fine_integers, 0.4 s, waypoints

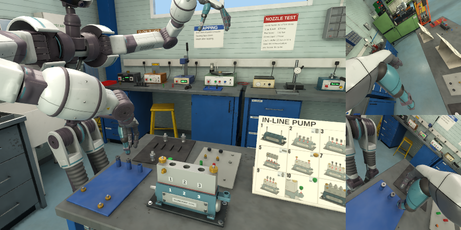R 391 -136 128, 1 -1 -100, -24 97 -1, 41, tips 21 27 153, 34 88 155, 9 89 155. L 638 371 630, -1 0 -100, -96 -27 1, 119, tips 21 14 152, 30 -130 154, 6 -130 154. Base. Camera 873 -817 540, -36 88 -32, 93 37 -3
39068,-13575,12758,-3864,31124,-140,4088,2136,2731,15317,3386,8821,15470,889,8896,15473,63759,37064,62978,25018,-18910,-130,11900,2148,1364,15191,2991,-12958,15360,582,-13009,15449,0,0,0

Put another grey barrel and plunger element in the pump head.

36874,-12785,10109,-4178,31111,-17,4077,2141,2742,15318,3357,8776,15466,886,8927,15470,63753,37065,63133,25029,-18919,-100,11900,2148,1365,15190,2991,-12958,15360,582,-13010,15449,-7,1,-1
